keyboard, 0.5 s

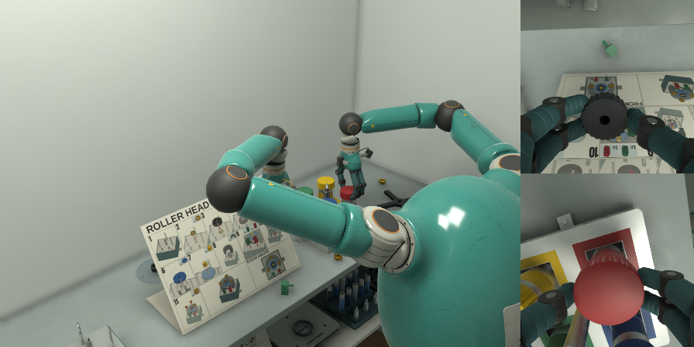R 260 841 1474, 2 100 1, 46 0 -89, 49, tips 0 -33 145, 12 33 146, -12 34 146. L 12 757 1185, 0 100 0, -81 0 -58, 29, tips 0 23 145, 12 -24 146, -12 -23 146. Base. Camera 979, -2 46 89, 100 4 0

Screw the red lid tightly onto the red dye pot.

R> d2 f1 w1 e61 x15 L> x15
